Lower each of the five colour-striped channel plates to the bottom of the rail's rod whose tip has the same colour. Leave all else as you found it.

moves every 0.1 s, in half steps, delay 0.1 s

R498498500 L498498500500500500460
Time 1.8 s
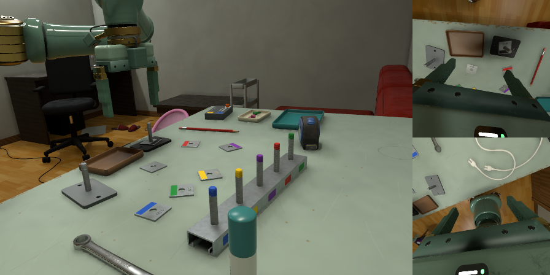C517 R405509333499600500438499421110e349461289 L461530407501600500562500578110e450495476

L505500503500514498460
L512500505497534495460
L519500512493560489486
L528500516494582483500
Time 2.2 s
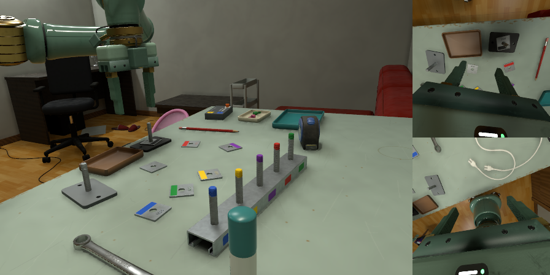C517 R405509333499600500438499421110e349461289 L463531408503600498575499566061e450496477

L533502519499594480500
R500500500 L535502518503596477500
L538502520506596474500
L538504522510596473500
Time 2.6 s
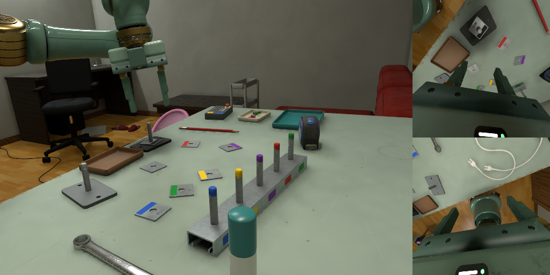C517 R405509333499600500438499421110e349461289 L470531412515598491599485502061e446499483

L539506524516594472500
L541510523520592471500
L541514523526592469500
L541520523529590468500
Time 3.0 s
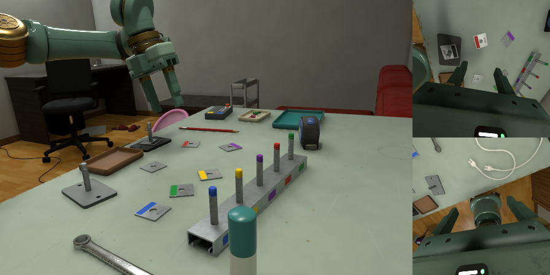C517 R405509333499600500438499421110e349461289 L479533417529595489570471435061e442499489

L539530524534588469500
L536542522538586468500
L527550518537576473500
L517554512532562478500
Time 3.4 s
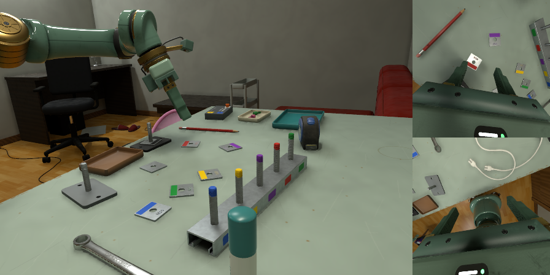C517 R405509333499600500438499421110e349461289 L488541422543590490509485402061e438498494

L508544506523540484500
L500528502512520491500
L498512500
hold
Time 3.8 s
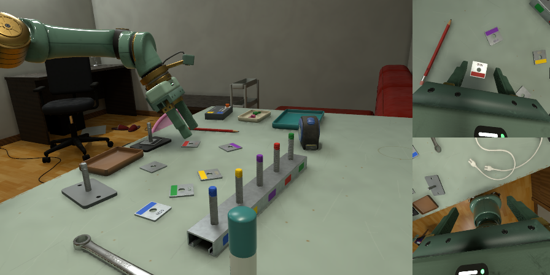C517 R405509333499600500438499421110e349461289 L490549423550586491482500402061e437498495

hold
L498500500
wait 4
L502512501
L505524503
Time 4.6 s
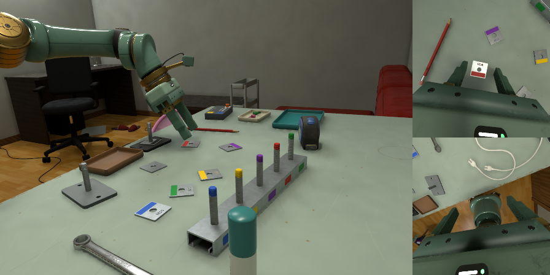C517 R405509333499600500438499421110e349461289 L489549423549586491483500401061e437498495

L503524503
L500516502
L498512500
L498510500
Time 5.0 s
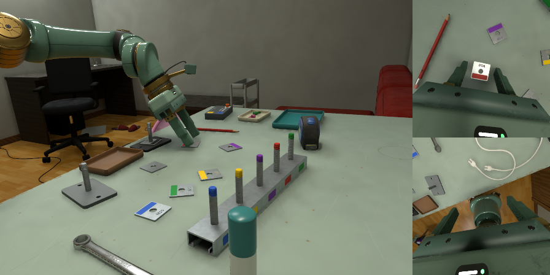C517 R405509333499600500438499421110e349461289 L490554424549587491483500401061e437499495

hold
hold
L500502500500500502460
L500502500500500502460
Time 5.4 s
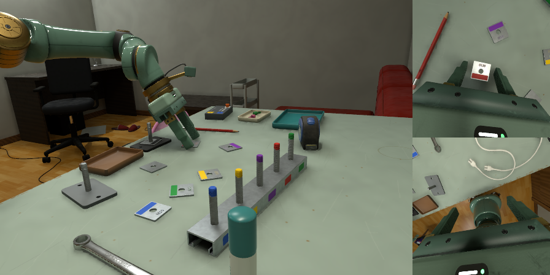C517 R405509333499600500438499421110e349461289 L490555423550586491483500401060e437499495

L498502500500500500460
L498502500500500500490
L500498500500500500490
L500478500500500500490
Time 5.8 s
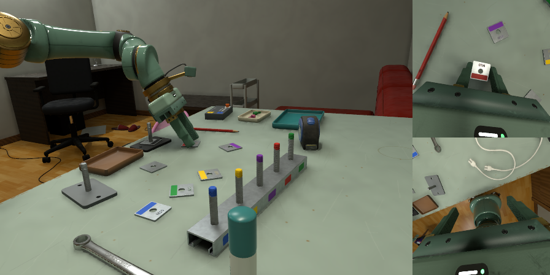C517 R405509333499600500438499421110e349461289 L490555423549586491483500402039e437500495

L501450498
L505424488500504500500
L515412476500508500500
L533430449500514500500
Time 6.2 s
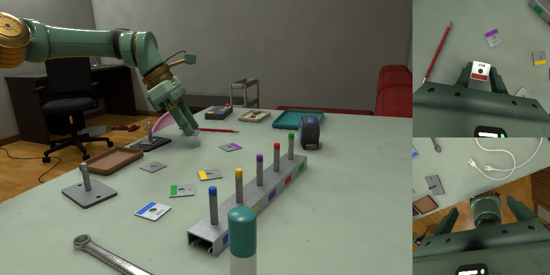C517 R405509333499600500438499421110e349461289 L491546422549586491481500402039e437498495

L548458427500518500500
R500500500 L555480413500522500500
L556494408500524498500
L558502406500524498500
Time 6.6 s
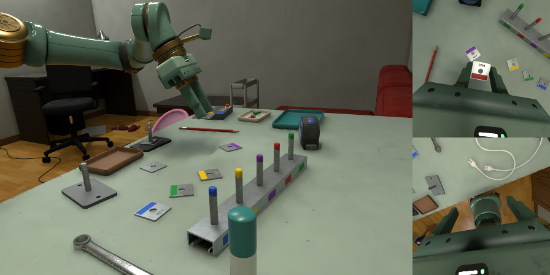C517 R406509333499600500438499421110e349461289 L500535408547587484469500405039e447509480

L558502408500524498500
L558502408497524497500
L555502411497524497500
L548502425499520496500
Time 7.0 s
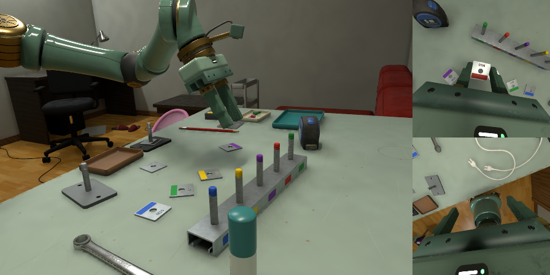C517 R405509333499600500438499421110e349461289 L514535388543587476451499413039e454515457

L537502442500516498500
L524500463500510498500
L512500483499504496500
L504500493500502498500
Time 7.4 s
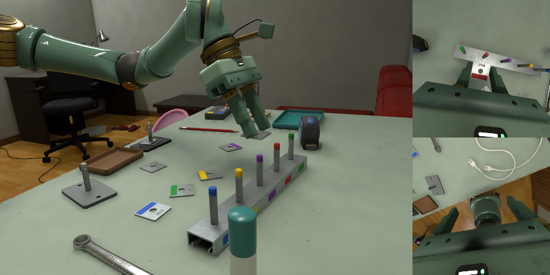C517 R405509333499600500438499421110e349461289 L522536375539587471441500419039e456514442

L501500498
hold
hold
hold
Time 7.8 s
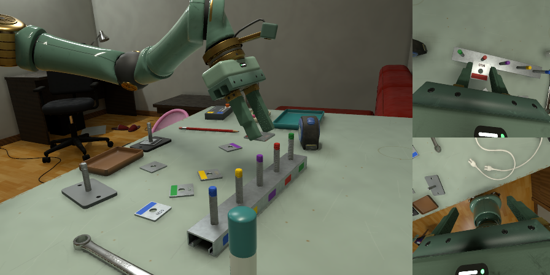C517 R405509333499600500438499421110e349461289 L523536374540587470440500420039e456514441

hold
L510498489
L521498476
L524500472
L521500476
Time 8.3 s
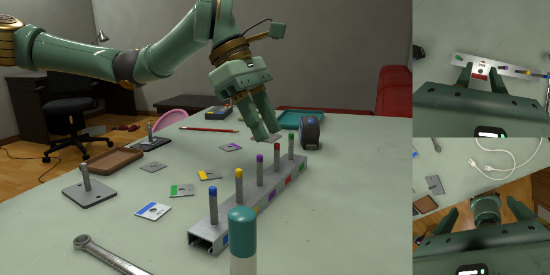C517 R405509333499600500438499421110e349461289 L526536370539587470440500420039e456513436

L513500487
L507498494
L501502498
L500504500
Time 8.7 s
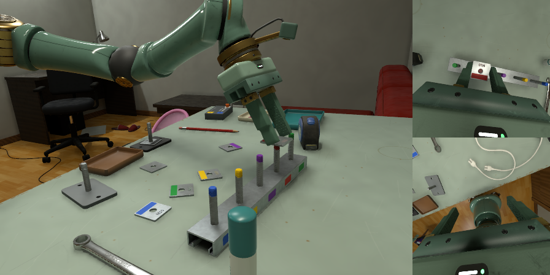C517 R405509333499600500438499421110e349461289 L529536368540587470440500420039e456510431

L498508500
L498508500
L498504500
hold
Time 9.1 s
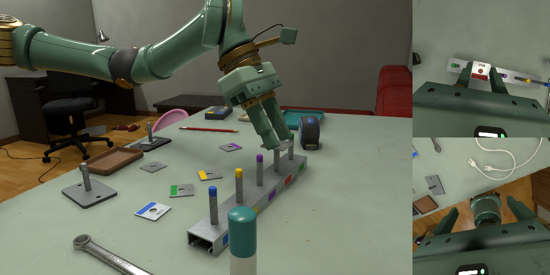C517 R405509333499600500438499421110e349461289 L529538367540587470440500420039e456511431

hold
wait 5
L498516500
L498534500
L498544500
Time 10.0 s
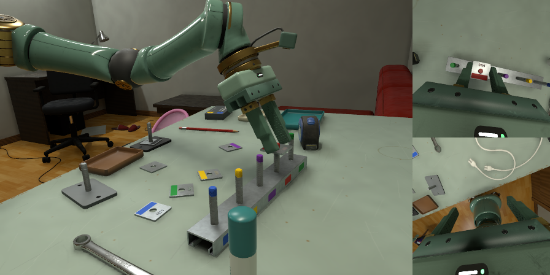C517 R405509333499600500438499421110e349461289 L529541367540587470440500420039e456512431

L499542502
L499530502
L498518500
hold
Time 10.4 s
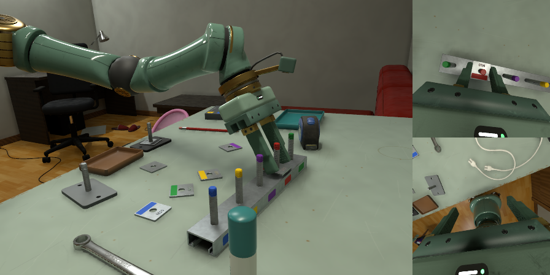C517 R405509333499600500438499421110e349461289 L529549367540587470440500420039e454516432

L498500500
hold
hold
L498500500500500500515
hold
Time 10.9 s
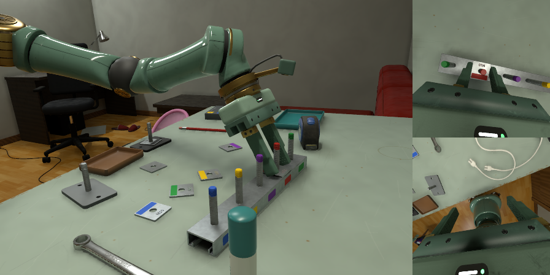C517 R405509333499600500438499421110e349461289 L529549367540587470440500420041e454516432

hold
L500500502
L500488502
L500468502
L487444499500492500500
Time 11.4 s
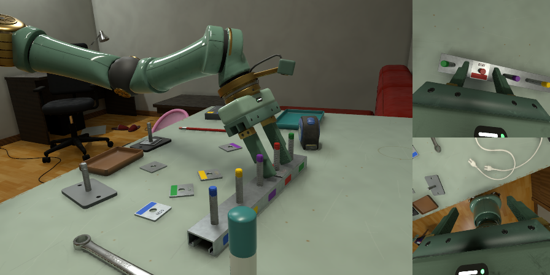C517 R405509333499600500438499421110e349461289 L529549367540587470440500420054e454516432

L465428498500482500500
L440438498500468500500
L416462500500456500500
L403486499500450500500
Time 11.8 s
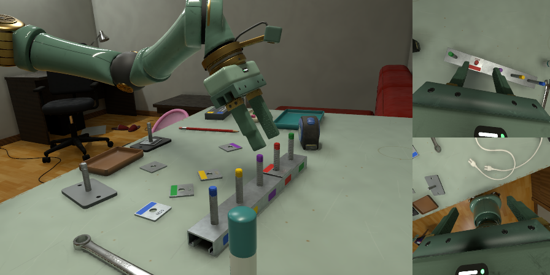C517 R405509333499600500438499421110e349461289 L521536367544586475452500412054e455514434

L399498498502446501500
L401514497502448501500
L407536498502452501500
L430552500502464501500
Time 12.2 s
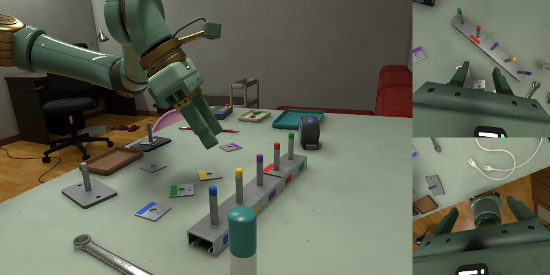C517 R405509333499600500438499421110e349461289 L500536366550586494488499401054e454517434

L459558500500480502500
L480550501500490502500
L492530502
L496512501
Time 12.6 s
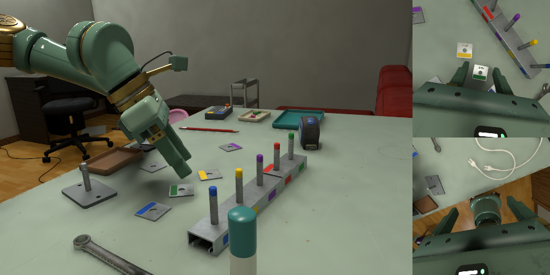C517 R405509333499600500438499421110e349461289 L490547366550586503507500400054e452522433

L498504500
hold
hold
hold
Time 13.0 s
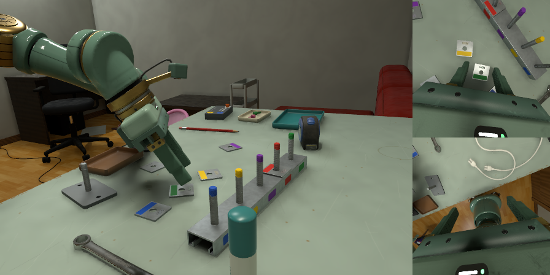C517 R405509333499600500438499421110e349461289 L490549366550587503507500400054e452523433

L497516497
L494532493
L495530495
L498520499
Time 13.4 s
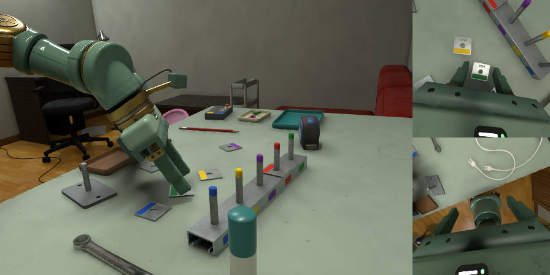C517 R405509333499600500438499421110e349461289 L489553365550587503507500400054e451525432

L498510500
hold
hold
L499502502500500500460
L499502502500500500460
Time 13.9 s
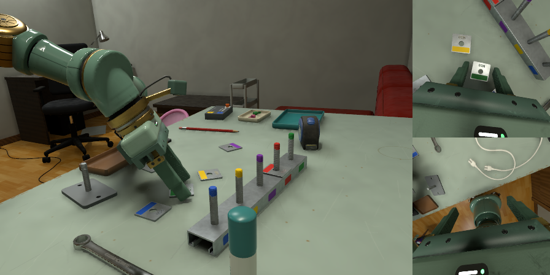C517 R405509333499600500438499421110e349461289 L489555365550586503507500400054e451526433

L498502500500500502460
L500502500500500502490
L500488500500500500490
L500464500500500500490
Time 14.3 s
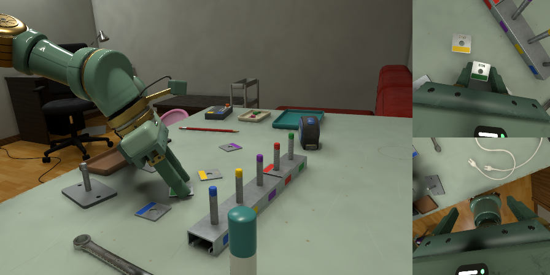C517 R405509334499600500438499421110e349461289 L489555365550587503507500400039e451526433

L507434502500504500500
L518410508500510500500
L542416519500520500500
L571446530500534500500
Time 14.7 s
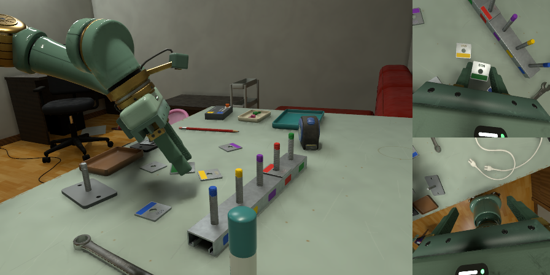C517 R405509333499600500438499421110e349461289 L491542366550587501503500400039e453520432

L589472536500542500500
L596490541500544498500
L599498542498546499500
L597502543498548499500
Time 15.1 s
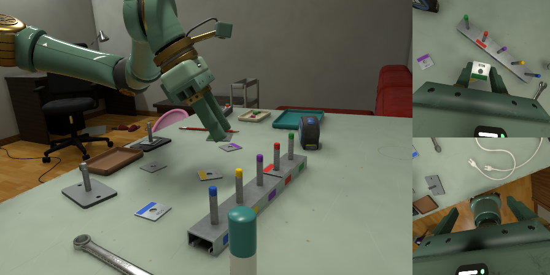C517 R405509333499600500438499421110e349461289 L509535373548587488475500403039e455517440

L588504541497544497500
L574502534497534497500
L553500524500524498500
L530500513500516498500
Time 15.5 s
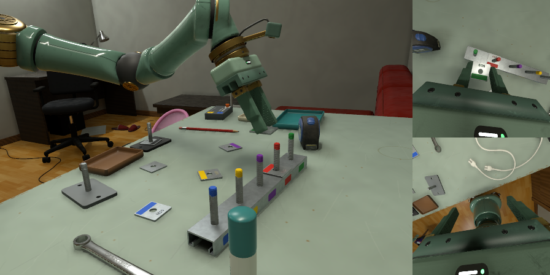C517 R405509334499600500438499421110e349461289 L528535382541587472445499416039e456514443

L512500507
L503500503
L500498502
L500498500
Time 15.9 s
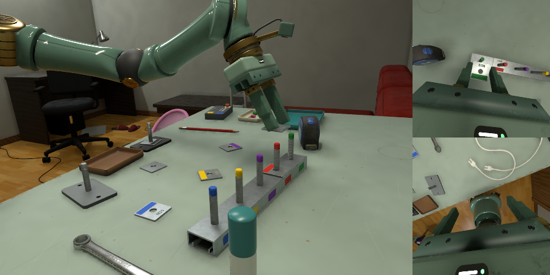C517 R405509334499600500438499421110e349461289 L532536384540586469440500420039e456513442

hold
hold
L508500492
L519500483
L522500480
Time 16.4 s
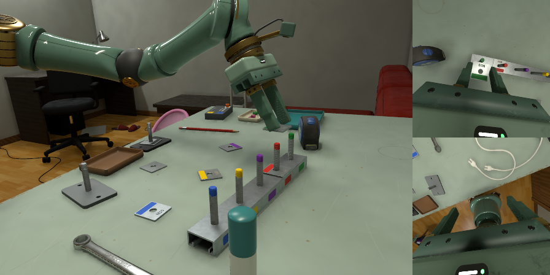C517 R405509334499600500438499421110e349461289 L533536383540586469440499420039e456512441

L521500485
L514498490
L505500495
L502502500
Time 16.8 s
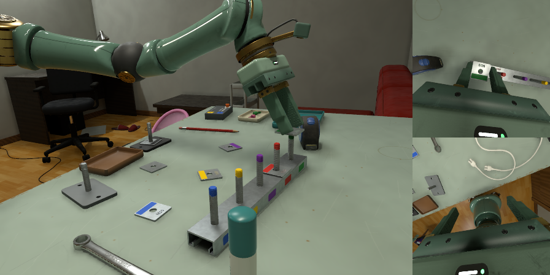C517 R405509333499600500438499421110e349461289 L538536380540587469440499420039e457508434

L500504500
L498506500
L498508500
L498506500
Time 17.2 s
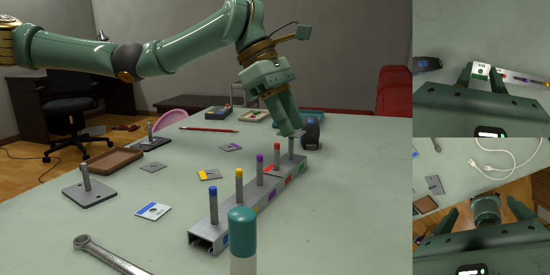C517 R405509333499600500438499421110e349461289 L538537379540586470440500420039e457509433

hold
hold
hold
L498516500
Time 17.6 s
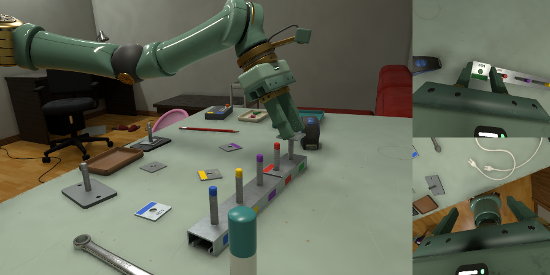C517 R405509333499600500438499421110e349461289 L538538379540586469440500420039e456509433

L499536502
L498544500
L498542500
L498530500
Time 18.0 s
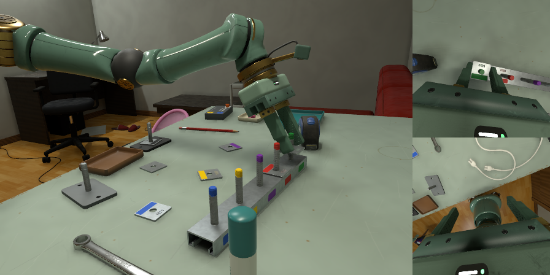C517 R405509333499600500438499421110e349461289 L538546379540586469440499420039e456512434

L498516500
L499506502
hold
hold
L498502500500500500515
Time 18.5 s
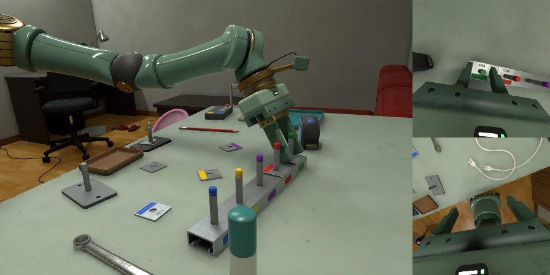C517 R405509333499600500438499421110e349461289 L538549379540586469440500420039e455514434

hold
hold
hold
L500490502
